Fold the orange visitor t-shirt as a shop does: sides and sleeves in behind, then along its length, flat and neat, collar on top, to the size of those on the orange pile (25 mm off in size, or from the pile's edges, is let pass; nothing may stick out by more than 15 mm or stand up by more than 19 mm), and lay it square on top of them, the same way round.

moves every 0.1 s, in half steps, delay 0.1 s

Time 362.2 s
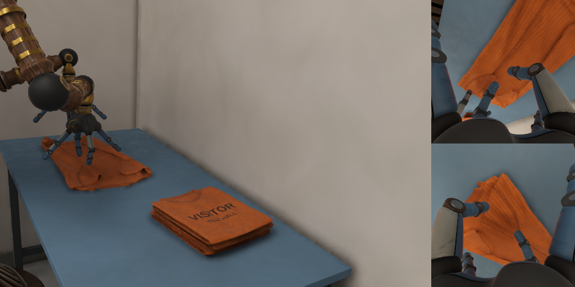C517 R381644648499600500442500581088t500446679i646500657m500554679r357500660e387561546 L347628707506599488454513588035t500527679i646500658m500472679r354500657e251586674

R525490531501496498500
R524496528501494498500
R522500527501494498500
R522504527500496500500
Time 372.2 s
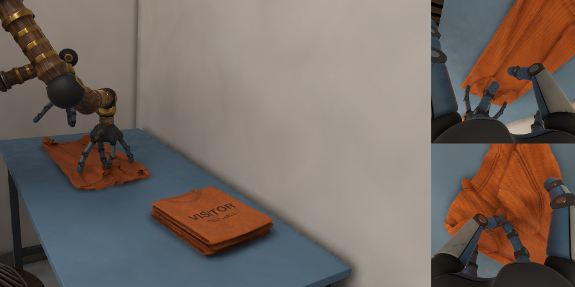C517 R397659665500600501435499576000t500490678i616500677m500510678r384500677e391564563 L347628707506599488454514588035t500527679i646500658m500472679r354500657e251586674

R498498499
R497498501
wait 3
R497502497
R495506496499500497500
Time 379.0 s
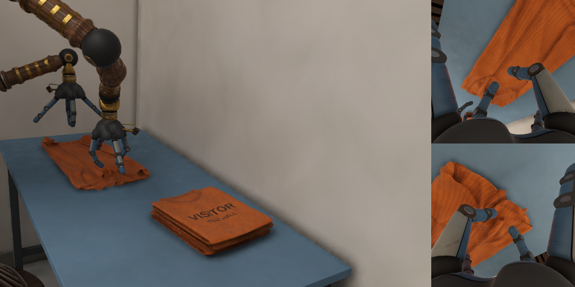C517 R404649645500600500416500446045t500468679i643500660m500532679r354500657e419529555 L347628707506599488454514588035t500527679i646500658m500472679r354500657e251586674

R533494521t500508500m500491500 L504500446502472501500t500495500m500504500
R538494525t500504500m500497499 L505502442504468501500t500495500m500504500
R536494524t500508496i502500498m500487494r503500503 L505502442502468501500t500496500m500505500
R532494523t500502500i504500497m500497500r500500501 L508502441502468501500t500497498m500504498
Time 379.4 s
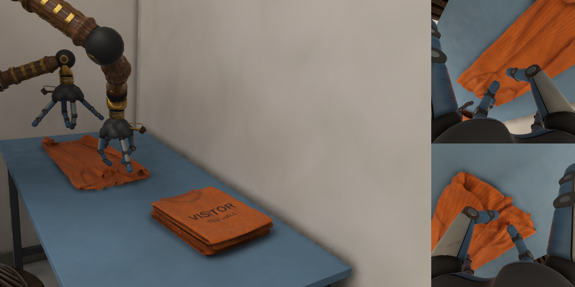C517 R412649649500600500416500446033t500473679i642500661m500526678r354500657e421528558 L349628696507599492437511577027t500522679i646500658m500476679r354500657e246586678

R531496520t500502501m500498501 L509504442501468503500t500490495i495500504m500514493r503500503
R530496518t500501502m500500502 L509504443499470502500t500499499i499500500m500502499r501500500
R527496519t500501500m500498500 L510504446499470502500t500495498i497500503m500508497r502500502
R525496518t500512493i497500503m500482490r502500501 L512506447501470503500t500491495i494500505m500513493r506500505
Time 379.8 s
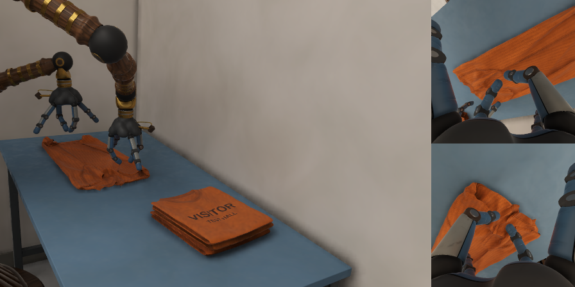C517 R419648654500600500416500446026t500477679i645500658m500522678r355500659e422527563 L352629683507600495420509559013t500516676i643500660m500484675r356500659e245586678

R521498517t500502500i500500499m500499500r499500499 L514506447501470503500t500489494i492500506m500515491r508500506
R520498514t500504498i498500501m500494497r499500499 L515506450499470502500t500509505i504500496m500490506r497500497
R517498511t500509495i495500504m500487492r501500500 L516508453499472502500
R512496509t500499501i502500499m500502501r496500496 L518508453501472503500
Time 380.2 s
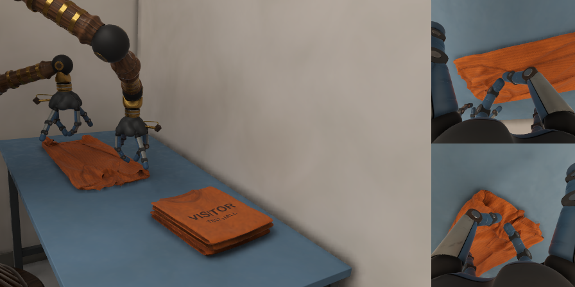C517 R425648658500600500416500446005t500486674i643500660m500510673r359500662e423526567 L356632670506600497407507536014t500518678i643500660m500484677r357500660e250586672

R510498508t500502500i498500502m500497499r498500498 L522506455502470501500t500503501i503500498
R506498507t500492505i503500497m500513508r493500494 L523508455502470501500
R502498505r495500496 L525510456499470502500
R503500503r495500496 L528512455499468502500
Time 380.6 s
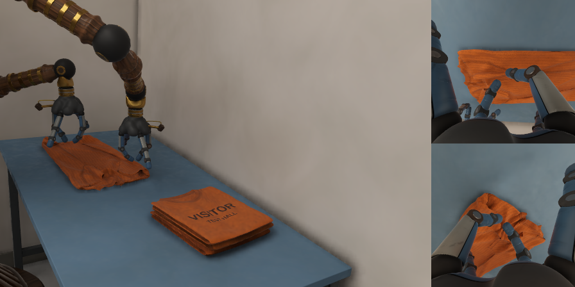C517 R427648659500600500416500446012t500483677i643500660m500515676r359500662e423526568 L361634662505600499401505515022t500521679i647500657m500480679r354500658e255586666

R503502503t500498501r496500496 L530514454499468502500
R501504503 L531516452499466502500
R501504503i501500500r497500497 L533518453499464502500
R499504502r495500496 L533520453500466500500
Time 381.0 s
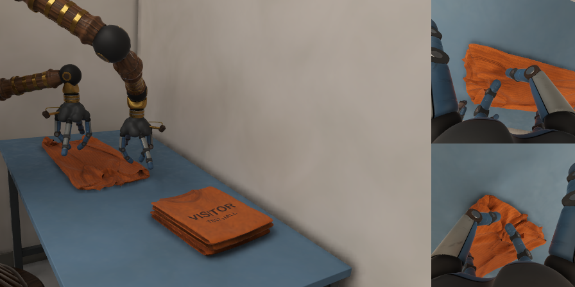C517 R428649660500600500416500446021t500479679i645500658m500520679r358500661e423527569 L369637651502600500401502489022t500521679i646500657m500480679r354500657e263584657

R499506502 L532522456500468500500
R499508502r498500498 L531522458500470500500
R501508503 L529524462500472500500
R499508502 L525524467500474500500
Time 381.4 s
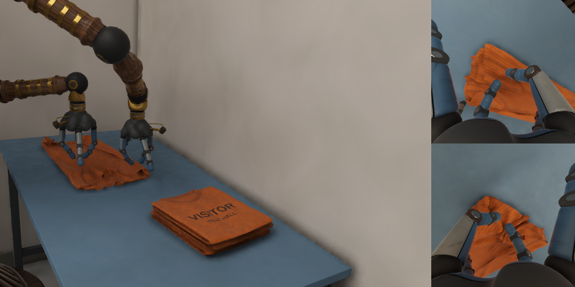C517 R429651660500600500416500446021t500479679i646500657m500520679r354500657e423528570 L376643641501600500407501464022t500521679i646500657m500480679r354500657e271581648

R497508501 L520524471498478499500
R498510499 L515524478498484499500
R498510499 L510526485500488500500
R497512501 L506526489
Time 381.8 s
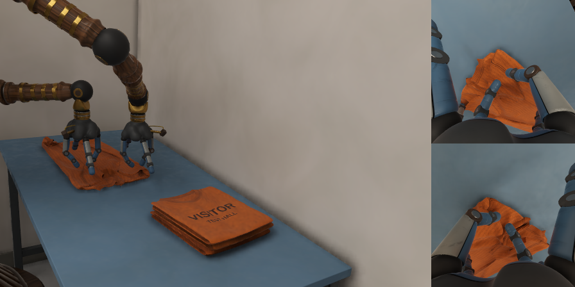C517 R429654660500600500416500446021t500479679i646500657m500520679r354500658e422529571 L381649635499600500413499450022t500521679i646500657m500480679r354500657e276578642

R497514501 L503526493499496497500
R497518501 L503526493499496497500
R498522499 L502528494
R498524499 L502530494501498498500
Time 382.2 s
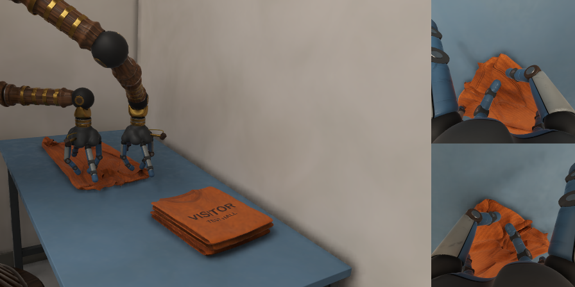C517 R429658660500600500416500446021t500479679i646500657m500520679r354500658e421531573 L383656634500600500415500447022t500521679i646500657m500480679r354500657e278577641

R498526499 L500532496
R496528500 L499532497
R496526500 L498530499
R498514499 L497518501
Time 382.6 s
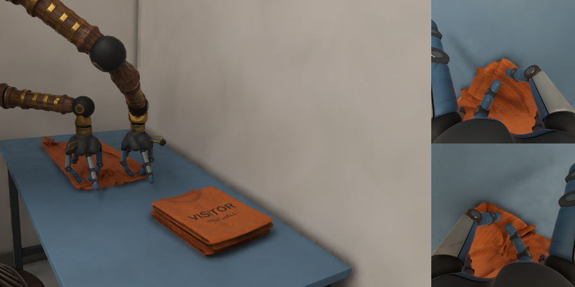C517 R429665660500600500416500446021t500479679i646500657m500520679r354500658e418536575 L383664633500600500416500446022t500521679i646500657m500480679r354500657e280577640

R498504499
hold
L496498499
hold
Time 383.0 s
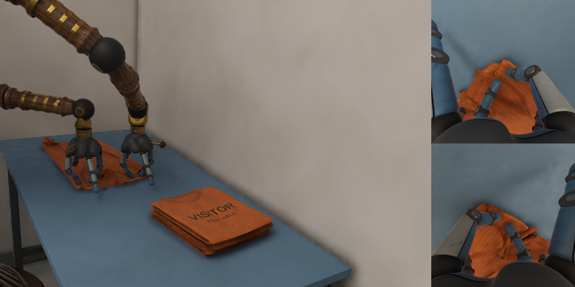C517 R429666660500600500416500446021t500479679i646500657m500520679r354500658e418536575 L384665633500600500416500446022t500521679i646500657m500480679r354500657e280577641

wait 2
R496500499
L496500500
R497500501
R497500501
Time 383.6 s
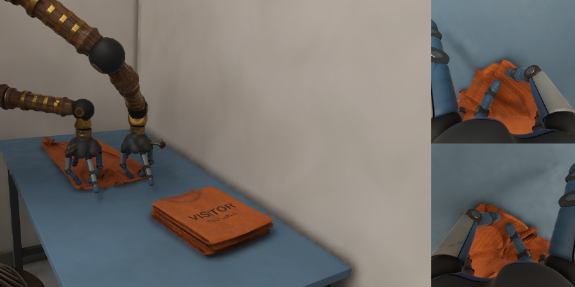C517 R429666660500600500416500446021t500479679i646500657m500520679r354500658e418536575 L383665633500600500416500446022t500521679i646500657m500480679r354500657e280577641

R498502499 L498500499
R498502499
L498500499
R498500499 L497500501
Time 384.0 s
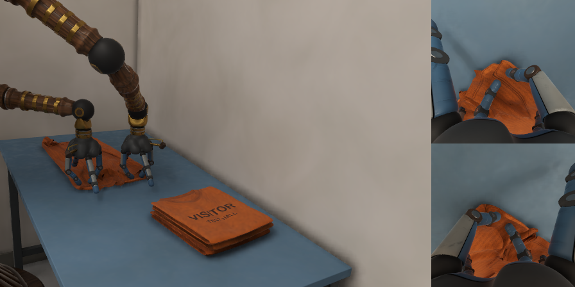C517 R429667660500600500416500446021t500479679i646500657m500520679r354500658e418537576 L383665633500600500416500446022t500521679i646500657m500480679r354500657e280577641

R498502499 L497500501
R497502501
R497502501
Rm500501500
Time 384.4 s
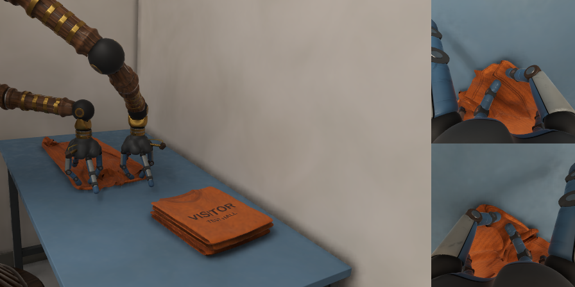C517 R429667660500600500416500446021t500480678i646500657m500520679r354500658e418537576 L383666633500600500416500446022t500521679i646500657m500480679r354500657e280577641

R496502499 L498500499
hold
Rt500499501m501502501
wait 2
R500502500m500502501
R502502501 L494500498
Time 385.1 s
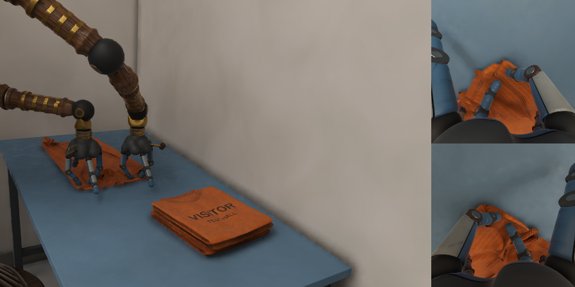C517 R429667660500600500416500446020t500480679i646500657m500520678r354500658e417537576 L384666633500600500416500446022t500521679i646500657m500480679r354500657e280577641

R506502500t500498501m500502501 L495500496
R509502499 L495498496
R511500500t500497501 L493498495
R512500502t500497502 L494500493
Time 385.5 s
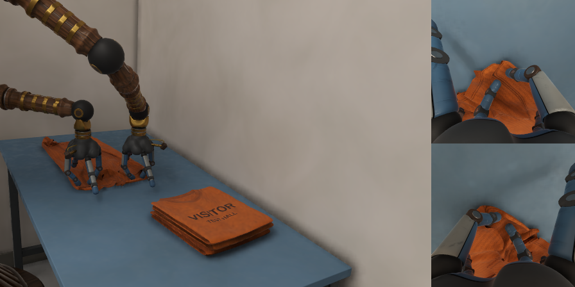C517 R430667660500600500416500446020t500481678i646500657m500521678r354500658e418537576 L383666632500600500416500446022t500521679i646500657m500480679r354500657e280577641

R514502503m501502501 L494500493
R515502501t500497501 L494500493
R513500501 L492500493
R513500501m501501501 L492498493
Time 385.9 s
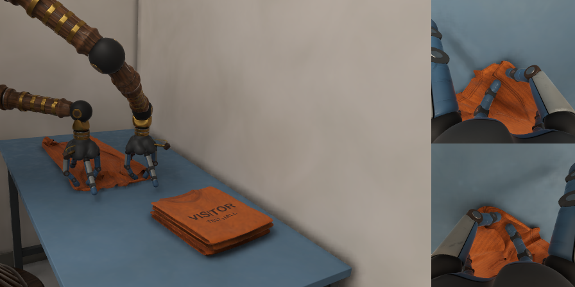C517 R434667661500600500416500446022t500480679i646500657m500521679r354500658e418537577 L382666630500600500416500446022t500521679i646500657m500480679r354500657e279577641

R515502501 L494500493
R515502501 L494500493
R514500503 L492500493
R514500503t500498502 L494500493
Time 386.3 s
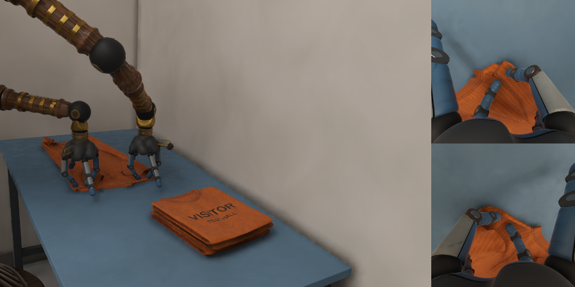C517 R437667661500600500416500446023t500479679i646500657m500521679r354500658e418537578 L381666629500600500416500446022t500521679i646500657m500480679r354500657e278577641

R513502501 L494498493
R511502500m501500501 L494498493
R511502500 L495500496
R509502499t500497501 L495502496
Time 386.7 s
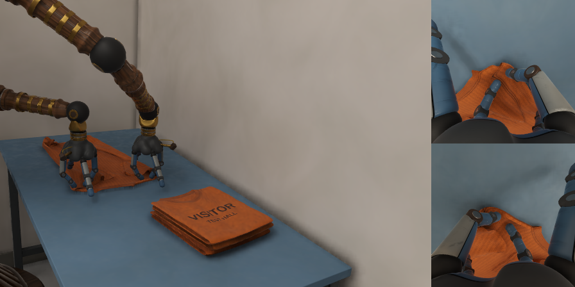C517 R440667662500600500416500446023t500480679i646500657m500522679r354500658e418536579 L380666627501600500416500446022t500521679i646500657m500479679r354500657e277578641

R506502500
Rm501500500
hold
Rm501499499
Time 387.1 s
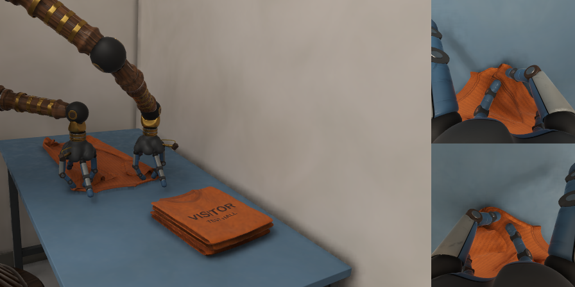C517 R441667662500600500416500446023t500479679i646500657m500521679r354500658e418536580 L380667627500600500416500446022t500521679i646500657m500479679r354500657e277578640

hold
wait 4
R498484499t500495500m500502499 L496484499t500503501m500497500
R498468499t500493500m500503499 L496468499t500505501m500495500
R498462499t500497499m500504500 L496464500t500504500
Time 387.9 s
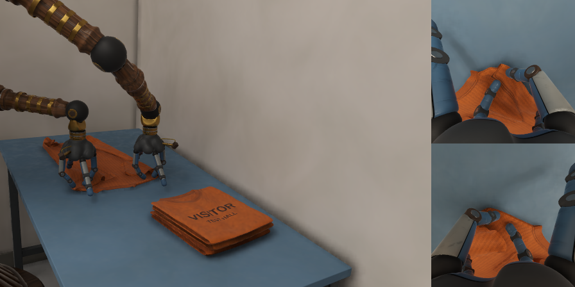C517 R442665662500600500416500446027t500476679i646500657m500522678r354500658e419536579 L380664627501600500416500446025t500522679i646500657m500478679r354500657e277578641

R496462500t500501500 L496466500m500498500
R496462500t500502500 L496466500t500500499
R496464500 L494464500
R494466500 L491464501499500502500
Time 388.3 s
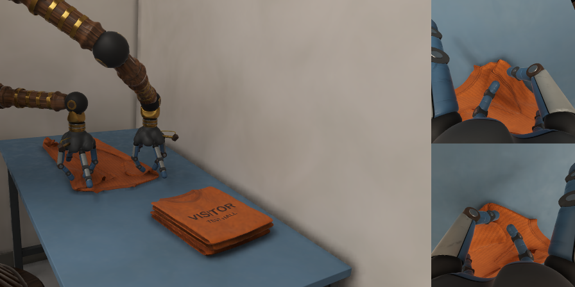C517 R441656662500600500416500446030t500475679i646500657m500525678r354500658e421531575 L379656627501600500416501446030t500525678i646500657m500475679r354500657e275579641

R489466500 L484464503499502502500e497506514
R480466503 L471462504500508500500
R471466504e509484493 L458460510500512500500
R464466505e508484495 L447458514499516502500e470514540
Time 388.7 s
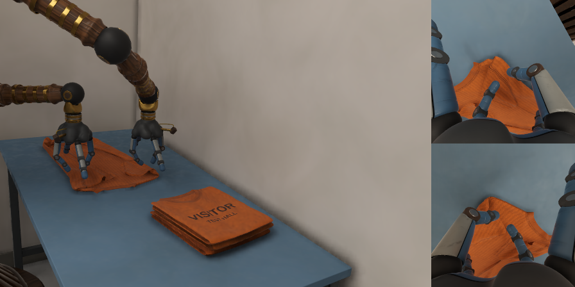C517 R437649662500600500416500446030t500475679i646500657m500525678r354500658e424527572 L374647628501600500413501451030t500525678i646500657m500475679r354500657e270582647

R457468505e505488493 L440460516499520502500
R452472508e502494494 L437464519499522502500
R450476507e503496499 L438466521499524502500
R452482508 L443472525501524503500
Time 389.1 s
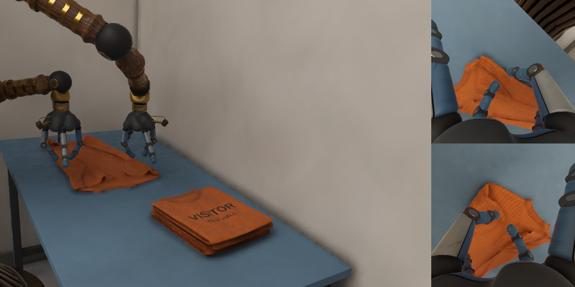C517 R429643663500600500416500446030t500475679i646500657m500525678r354500658e424525571 L362639631501600499407500464030t500525678i646500657m500475679r354500657e262584655

R455486506 L449478528501524503500
R459492508 L456484530499524502500
R460498508 L463490531499524502500
R460502508 L466492532500526500500
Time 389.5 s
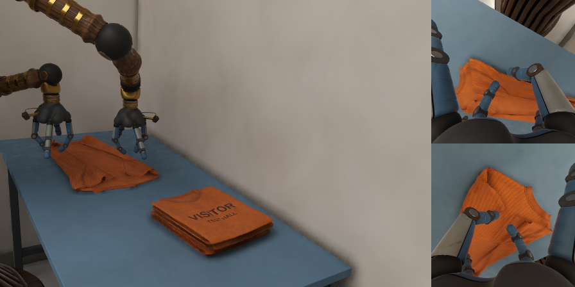C517 R419641665500600500416500446030t500475679i646500657m500525678r354500658e424526571 L351635638500600500401500484030t500525678i646500658m500475679r354500657e252586666

R463506507 L468492535500528500500
R461510507 L467494537501528503500
R460512508 L467494537501528503500
R460516508 L468496539500530500500
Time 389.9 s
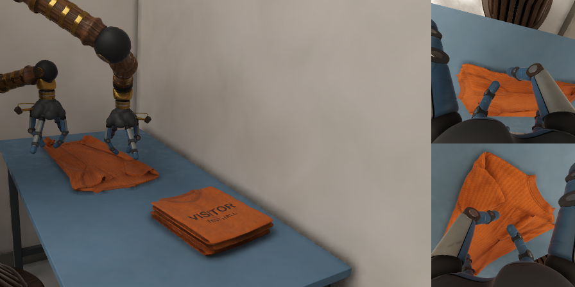C517 R411643667500600500416500446030t500475679i646500657m500525678r354500658e423529574 L344633646500600500400500507030t500525678i646500658m500475679r354500657e246587673

R465518508 L471498538500530500500
R476510506 L481498521500518500500
L493498506
hold
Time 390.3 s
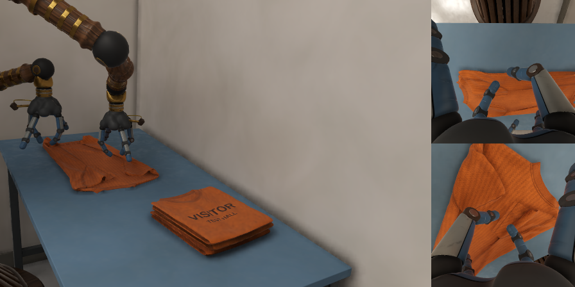C517 R406646668500600500416500446030t500475679i646500657m500525679r354500658e421532575 L340633652500600499402501521030t500525678i646500658m500475679r354500657e242586677

hold
hold
R483498487t500497500m500503500
R469500475500498500500t500491500m500509500
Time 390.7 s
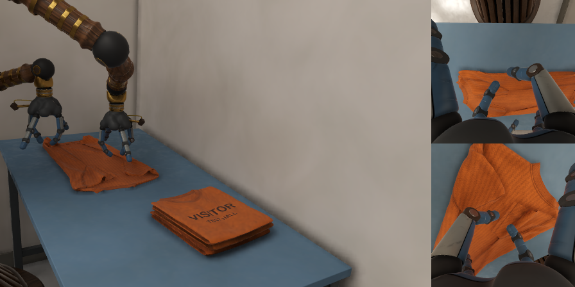C517 R406646668500600500416500446030t500475679i646500657m500525679r354500658e421532575 L341633651500600500402500521030t500525678i646500658m500475679r354500657e242586677

R466500470t500486500m500514500
R468500471500498500500t500484500m500517501
R469498473t500483500m500518501
R471500476500498500500t500484500m500517500
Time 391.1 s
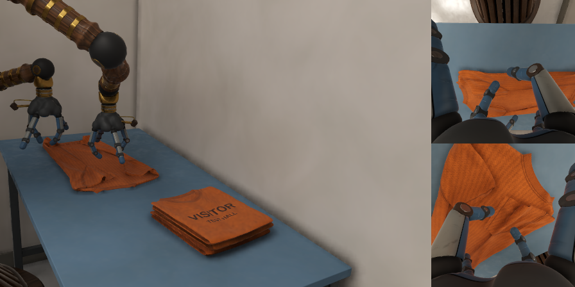C517 R399646661500600500417500445063t500458679i646500657m500541679r354500658e421532570 L341633651500600500402500520030t500525678i646500658m500475679r354500657e242586677

R476500480t500490500
R477500481500498500500
R479502483
R482502485
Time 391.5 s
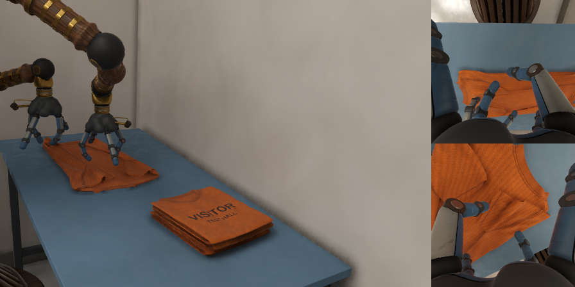C517 R393647656500600501417501444090t500446679i646500657m500555679r354500658e420533565 L341633651500600500402500520030t500525678i646500658m500475679r354500657e242586677

R484502485500498500500
R485504488
R488508491500498500500
R488514491
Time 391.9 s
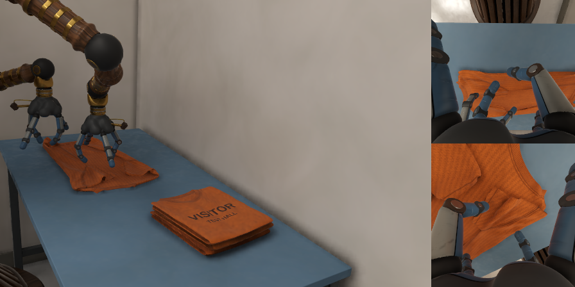C517 R391648654500600501418501443090t500445679i646500657m500555679r354500658e419533564 L341633651500600500402500520030t500525678i646500658m500475679r354500657e242586677

R488518491
R489518494500498500500
R493518495
R495520496
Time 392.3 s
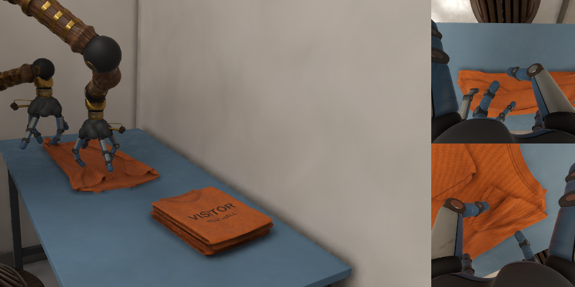C517 R389652652500600501419501442090t500445679i646500657m500555679r354500658e418535563 L341633651500600500402500520030t500525678i646500658m500475679r354500657e242586677

R496520499
R496520499
R498520499
R497522501
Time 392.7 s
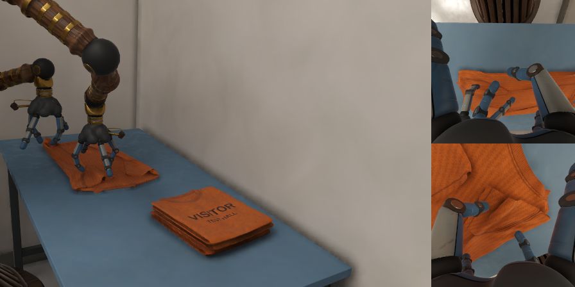C517 R389658652500600501419500442090t500445679i646500657m500555679r354500658e417537564 L341633651500600500402500520030t500525678i646500658m500475679r354500657e242586677

R496522500
R497522501
R498524499
R498524499
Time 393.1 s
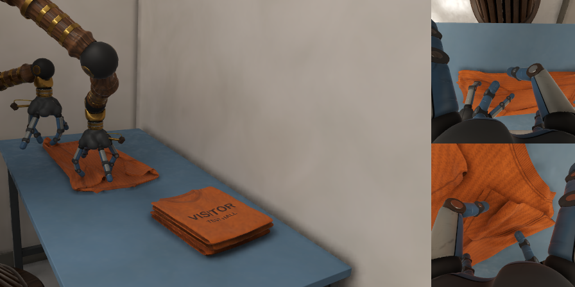C517 R389662652500600501419500442090t500445679i646500657m500555679r354500658e415539565 L341633651500600500402500520030t500525678i646500658m500475679r354500657e242586677

R498514499
hold
hold
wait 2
R497500501
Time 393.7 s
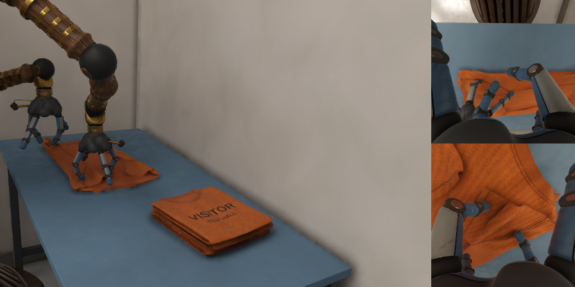C517 R389665652500600501419501442090t500445679i646500657m500555679r354500658e414541566 L341633651500600500402500520030t500525678i646500658m500475679r354500657e242586677

R497502501
R497502501
R498502499
R498502499
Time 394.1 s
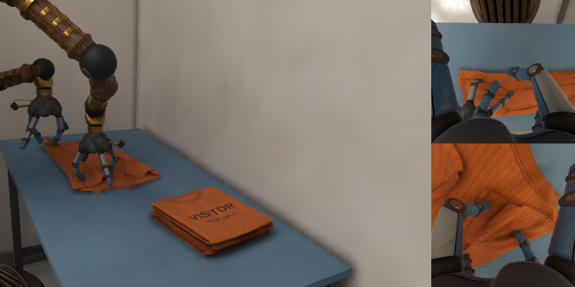C517 R389666652500600501419500442090t500445679i646500657m500555679r354500658e414541566 L341633651500600500402500520030t500525678i646500658m500475679r354500657e242586677

R498502499
hold
R496502500
hold
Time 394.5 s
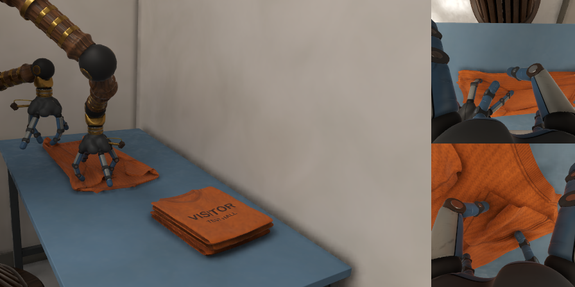C517 R389667652500600501419501442090t500445679i646500657m500555679r354500658e414541566 L341633651500600500402500520030t500525678i646500658m500475679r354500657e242586677

R498502499
hold
Rm499500501
hold
R497502501
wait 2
Rt500497499m499503500
